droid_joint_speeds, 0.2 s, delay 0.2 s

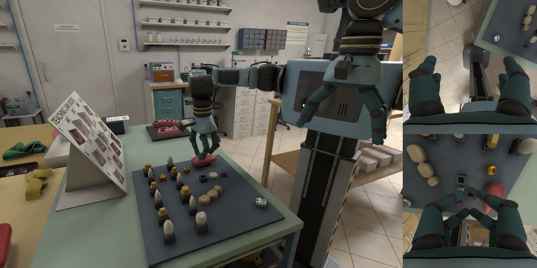R joints 89 62 -88 113 -87 93 -27, 428 -243 103, -7 1 -100, -20 -98 0, 19, tips 19 -17 131, 19 18 131, -19 7 127, -19 -7 127. L joints 98 34 -66 106 -74 115 -13, 398 107 280, 0 0 -100, 0 -100 0, 112, tips 19 66 131, 19 -66 131, -19 -66 131, -19 66 131. Torso joints 711. Base. Camera 868 197 418, -64 -67 -37, -72 69 0

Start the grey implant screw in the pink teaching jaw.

[-0.06, 0.71, 0.07, 0.08, -0.02, 0.06, -0.77, 0.96, 0.000, 0.000, 0.000, 0.000, 0.000, 0.000, 0.000, 0.000, 0.000, 0.000, 0.000, 0.000, 0.00, 0.00, 0.00, -0.01, 0.00, 0.00, -0.01, 0.00, 0.000, 0.000, 0.000, 0.000, 0.000, 0.000, 0.000, 0.000, 0.000, 0.000, 0.000, 0.000, 0.000, 0.000, 0.000, 0.00]
